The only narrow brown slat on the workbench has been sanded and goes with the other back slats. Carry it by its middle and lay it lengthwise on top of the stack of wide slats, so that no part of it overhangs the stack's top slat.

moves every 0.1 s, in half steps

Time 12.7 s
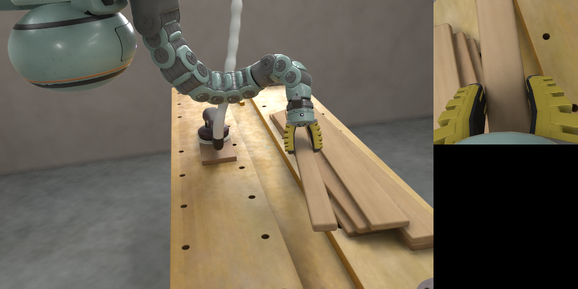C523 R547614506497583444400500505045e514582554

R581464565501494497500
R580464568502492499500
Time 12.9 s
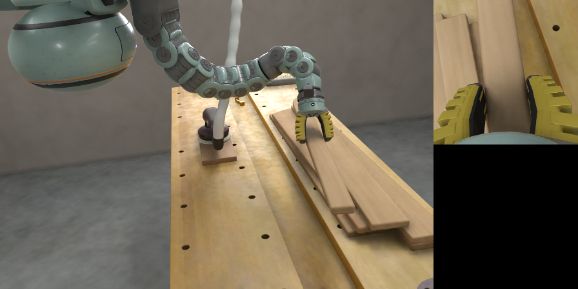C523 R556610513498583444400500503045e519577556

R576462569504492498500
R573460571504494498500
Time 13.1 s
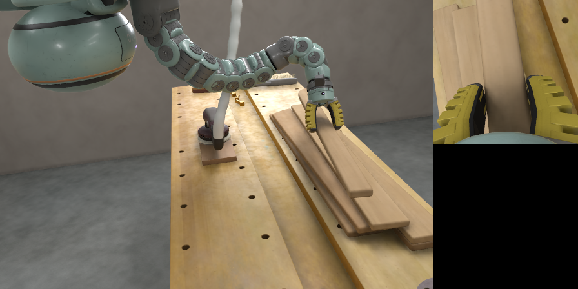C523 R564606521500583444400500501045e524572557

R566456576502494499500
R561452578502494499500
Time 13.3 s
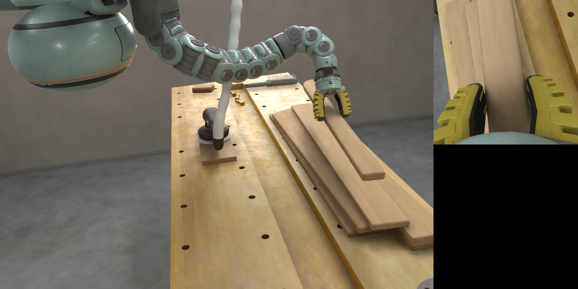C523 R571601529501582443400500499045e529564558

R551452582504494498500
R542450580504494500500
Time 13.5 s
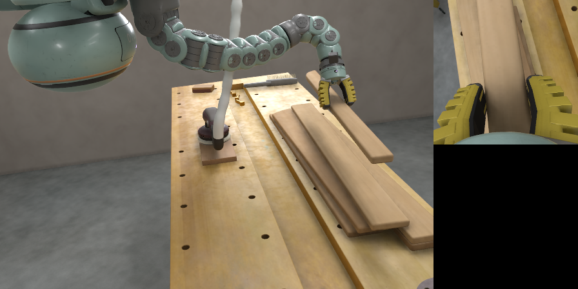C523 R576597538502583444400500497045e534556560

R530454574504494500500e532424532
R519460559504496498500e518430527
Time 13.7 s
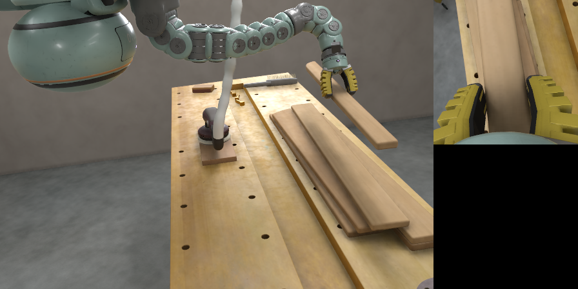C523 R578592545503583445400500495045e537547563

R509472540e509448520
R504482524e507462512
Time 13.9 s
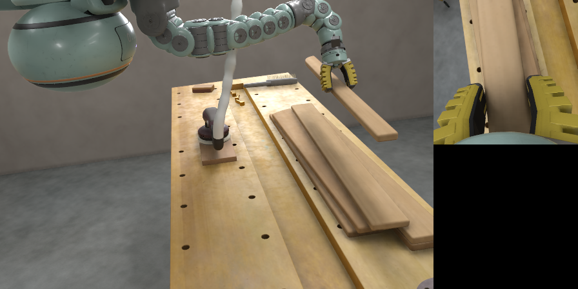C523 R579590549503583445400500495045e539541566

R501492513
hold
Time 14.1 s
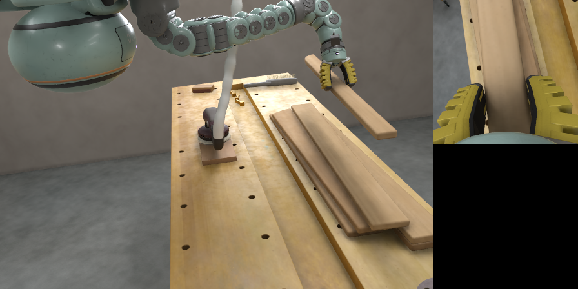C523 R579589550503583445400500495045e539539567

hold
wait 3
R502496499
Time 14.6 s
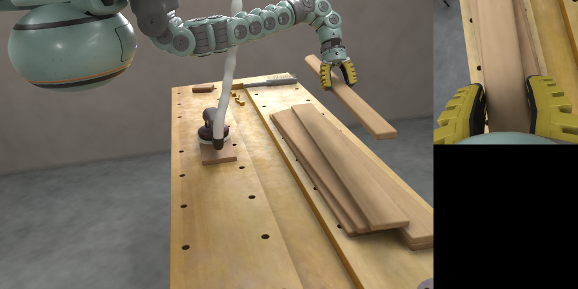C523 R579589550503583445400500495045e539539567

hold
R502496499
R502498499
hold
